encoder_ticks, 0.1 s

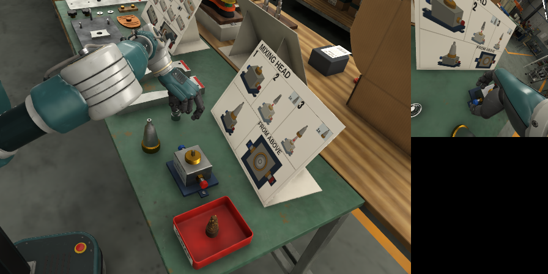R joints 117 -2 -112 86 86 -87 117, 548 113 142, 0 -1 -100, 84 -54 0, 48, tips 15 15 124, 24 78 125, 6 79 125, -10 40 66, -21 39 59. Torso joints 580. Camera 421 -574 723, 20 69 -70, 98 -21 7
3381,2030,775,3029,3023,1053,3375,48,15,15,124,24,78,125,6,79,125,-10,40,66,-21,39,59,580

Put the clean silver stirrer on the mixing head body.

3304,1977,861,2967,2931,1027,3296,48,15,15,124,24,78,125,6,79,125,-10,40,65,-21,39,59,580
